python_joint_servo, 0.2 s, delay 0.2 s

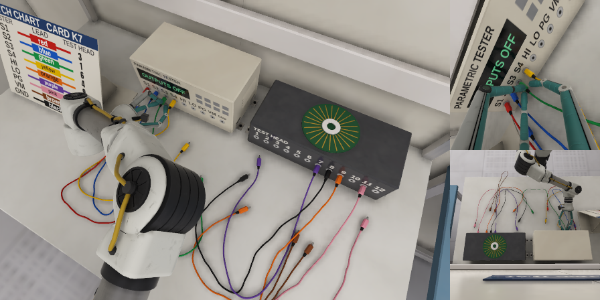R joints 114 -2 -115 85 -132 70 104, 737 142 51, 85 -1 -53, -53 0 -85, 12, tips 0 -5 195, 16 7 200, -14 6 199. Torso joints 257. Base. Camera 386 -288 724, 40 21 -89, 47 -88 0
arm.servo_j([1.994, -0.031, -2.000, 1.480, -2.299, 1.216, 1.815])
arm.gripper.move(0.012)
arm.move_thumb(0.000, -0.005, 0.195)
arm.move_index(0.016, 0.007, 0.200)
arm.move_middle(-0.014, 0.006, 0.199)
torso.move(0.257)
base.move(0.000, 0.000, 0.000)

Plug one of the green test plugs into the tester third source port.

arm.servo_j([1.985, -0.045, -2.013, 1.505, -2.349, 1.245, 1.867])
arm.move_thumb(0.000, -0.015, 0.199)
arm.move_index(0.011, 0.007, 0.200)
arm.move_middle(-0.010, 0.006, 0.200)
torso.move(0.259)
